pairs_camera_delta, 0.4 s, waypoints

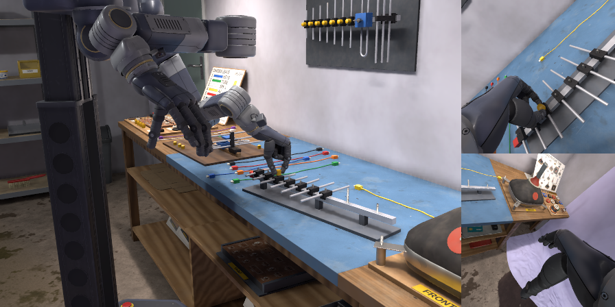R -95 -15 843, 3 97 25, 91 8 -41, 96, tips 15 -12 123, 21 106 124, 4 106 125, -13 107 122, -28 104 102. L 134 46 1307, 7 96 26, -92 16 -35, 2, tips 15 -36 124, 16 -60 125, 7 -45 63, -10 -43 56, -22 -42 51. Base. Camera 452, -4 -97 -24

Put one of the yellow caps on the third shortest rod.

R: position x=+0 y=+0 z=+1 | L: position x=+0 y=+2 z=+1 rotation rx=+0.0 ry=-0.4 rz=+0.3 grip=-2 thumb thumb_x=+0 thumb_y=-5 thumb_z=-1 index index_x=+0 index_y=+6 index_z=-2 middle middle_x=+0 middle_y=+1 middle_z=+1 ring ring_x=+0 ring_y=+0 ring_z=+0 little little_x=+0 little_y=+0 little_z=+0 | base forward=+0 left=+0 turn_left=+0.0
